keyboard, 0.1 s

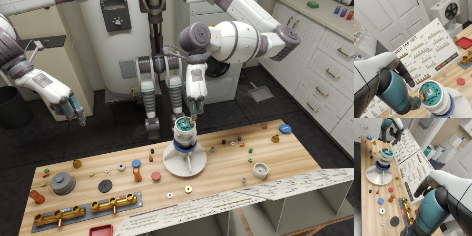R -360 482 485, 1 100 0, 89 -1 -46, 59, tips 21 3 153, 22 111 154, 8 54 93. L 50 530 549, 1 100 -2, -14 2 99, 15, tips 22 -33 153, 23 -82 155, 9 -54 83. Camera 835, -1 72 70, 100 2 0

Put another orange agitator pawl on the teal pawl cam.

R> a12 f10 s1 e4 x14 thumb 0 4 0 index 0 -4 0 L> d9 r11 w3 e1 index -1 -1 0
